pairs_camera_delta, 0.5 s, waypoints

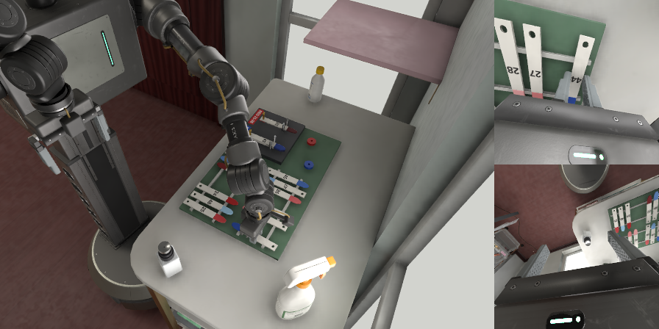R -349 -30 727, -2 64 77, 63 -59 51, 110. L 26 209 1025, -2 64 77, -53 65 -55, 22. Base. Camera 952, 2 -64 -77

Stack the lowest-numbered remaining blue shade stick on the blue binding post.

R: position x=+0 y=+0 z=+0 rotation rx=-0.1 ry=+0.0 rz=+0.0 | L: position x=+0 y=-7 z=-7 rotation rx=+0.0 ry=-0.3 rz=-0.4 grip=-7 | base forward=+0 left=+0 turn_left=+0.0
